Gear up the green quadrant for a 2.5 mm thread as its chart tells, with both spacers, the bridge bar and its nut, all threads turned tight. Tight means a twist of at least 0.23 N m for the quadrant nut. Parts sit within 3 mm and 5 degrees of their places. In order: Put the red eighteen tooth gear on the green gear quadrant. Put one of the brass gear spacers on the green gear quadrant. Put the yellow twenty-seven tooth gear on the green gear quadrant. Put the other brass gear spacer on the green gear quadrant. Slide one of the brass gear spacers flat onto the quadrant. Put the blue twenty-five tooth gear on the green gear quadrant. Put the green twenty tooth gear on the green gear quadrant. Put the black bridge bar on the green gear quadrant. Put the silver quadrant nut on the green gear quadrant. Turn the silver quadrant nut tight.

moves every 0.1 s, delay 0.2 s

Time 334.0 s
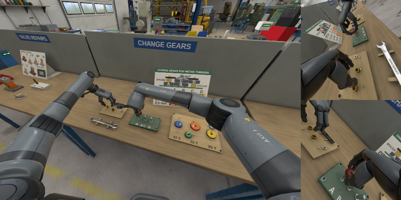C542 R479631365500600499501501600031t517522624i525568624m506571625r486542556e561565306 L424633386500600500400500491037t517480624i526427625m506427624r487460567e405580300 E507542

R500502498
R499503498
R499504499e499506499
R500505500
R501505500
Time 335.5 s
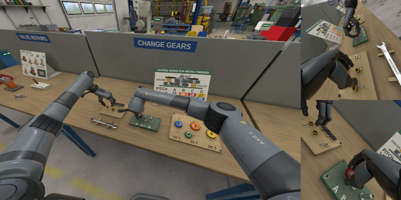C542 R479638364500600499501501600031t517521624i525568624m506570625r486542556e560569305 L424633387500600500400500491037t517480624i526427625m506427624r487460567e405580300 E507542

R501505500
R501505501
R501505501
R501505500
R500505500
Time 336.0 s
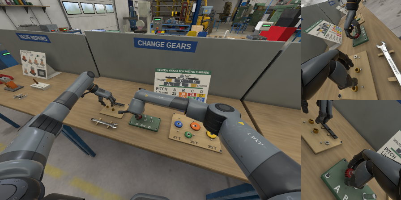C542 R479640364500600499501501600031t516521624i525568625m506571625r486542556e560570305 L424633387500600500400500491037t517480624i526427625m506427624r487460567e405580301 E507542

R500505501
R500505501
R501505500
R501504500
hold
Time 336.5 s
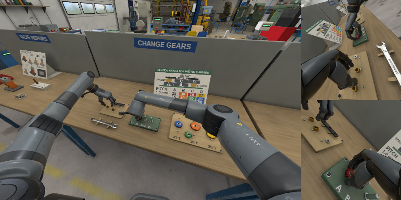C542 R479643364500600500501500600031t516521624i525568625m506570625r486542556e559571305 L424633387500600500400500491037t517480624i526427625m506427624r487460567e405580301 E507542

hold
Rt500507499i500498500m500496499 L504504499t500495500i500505500m500505500
R500501501t500499500i500499500m500499500 L508509498
Ri500501500m500501500 L510511498t500495500i500505500m500505500
Rt500499500i500502500m500502500 L510512498i500501500m500501500
Rt500499500i500503500m500503500 L509513498t501488497i500506498m500505498r500500498
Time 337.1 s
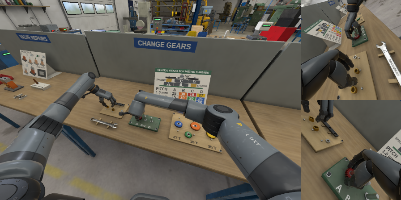C542 R479643364500600500501500600033t516520624i525568625m506571625r486542556e559571305 L426635386500600500400500491030t517477624i526431625m506430624r487460567e405581300 E507542

R500499500t500498500i500504500m500503500 L508514497t500499500i500501500m500501500r500500499
Rt500492500i501510500m500508500r500499504 L505513498t501491498i500505499m500505499r500500498
Rt500487500i501515500m500512500r500498506 L501512499t500505501i500498501m500499501r500500501
Rt501484500i502517500m500516500r500498508 L500508500
Ri501514500m500513500 L500505500
